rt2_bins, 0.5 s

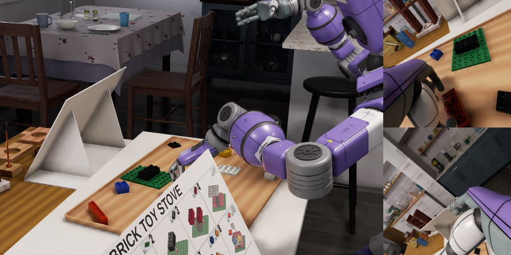R 496 -248 417, 28 94 -21, 94 -31 -12, 96, tips 15 -12 123, 21 106 124, 4 106 125, -13 107 122. L 548 250 34, -1 0 -100, -98 -22 1, 34, tips 15 -13 110, 15 -80 111, 6 -44 74, -10 -40 66. Base. Camera 190 1570 680, 25 -91 -33, -96 -28 3

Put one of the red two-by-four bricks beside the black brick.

0 128 128 128 128 128 128 0 128 128 128 128 128 128 128 128 128 128 128 128 128 128 122 129 128 127 166 128 128 128 128 128 128 128 128 128 128 128 128 128 128 128
